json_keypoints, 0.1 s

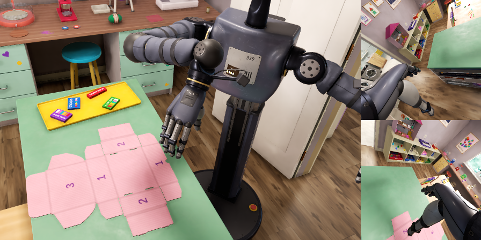R 598 23 1263, 0 0 -100, 100 0 0, 96, tips 15 -12 123, 21 106 124, 4 106 125, -13 107 122, -28 104 102. L 421 444 1249, 0 0 -100, -100 0 0, 96, tips 15 12 123, 21 -106 124, 4 -106 125, -13 -107 122, -28 -104 102. Base. Camera 1174 265 1853, -69 -32 -64, -47 88 7
{"right": {"points": [597.9, 23.0, 1383.3, 539.7, 22.9, 1263.4, 655.7, 22.8, 1263.2], "thumb": [14.9, -12.0, 123.1], "index": [21.1, 105.6, 124.2], "middle": [3.9, 106.3, 125.3], "ring": [-12.5, 106.7, 121.6], "little": [-28.1, 104.4, 102.2]}, "left": {"points": [421.3, 443.8, 1368.7, 363.2, 443.6, 1248.8, 479.2, 443.6, 1248.7], "thumb": [15.0, 12.0, 123.1], "index": [21.1, -105.6, 124.2], "middle": [4.0, -106.2, 125.3], "ring": [-12.6, -106.9, 121.5], "little": [-28.2, -104.4, 102.2]}, "base": [0.0, 0.0, 0.000]}

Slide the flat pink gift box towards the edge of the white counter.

{"right": {"points": [597.1, 22.4, 1383.7, 539.0, 22.4, 1263.7, 655.0, 22.3, 1263.7]}, "left": {"points": [420.8, 442.5, 1369.1, 362.8, 442.4, 1249.1, 478.8, 442.5, 1249.1]}, "base": [-0.2, 0.0, -0.111]}
